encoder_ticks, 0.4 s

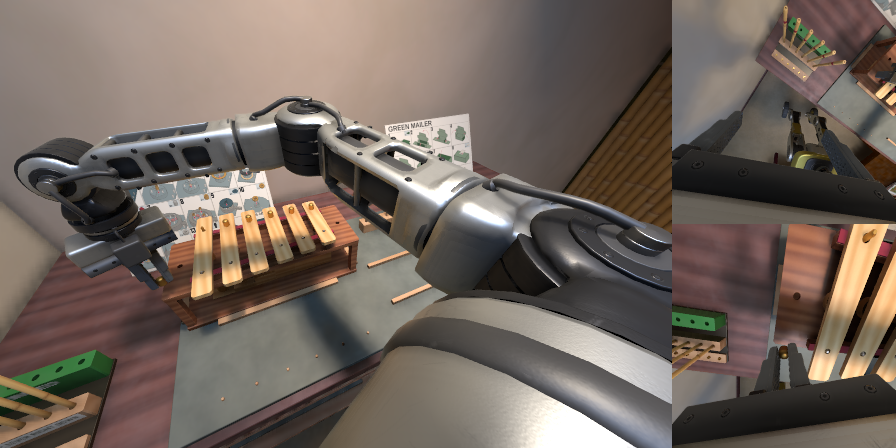R joints 94 11 -95 74 -85 87 63, 495 -15 190, 0 0 -100, -1 -100 0, 13. L joints -14 136 38 95 136 -99 30, 371 291 454, 0 0 -100, 0 -100 0, 110. Torso joints 478. Base. Head -46 40. Camera 99 -61 521, 53 -55 -64, -72 -70 0
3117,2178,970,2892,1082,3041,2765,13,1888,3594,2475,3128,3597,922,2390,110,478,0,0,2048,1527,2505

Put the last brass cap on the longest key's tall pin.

3131,2197,972,2712,1092,3071,2745,0,1888,3594,2475,3128,3597,922,2390,110,478,0,0,2048,1528,2504
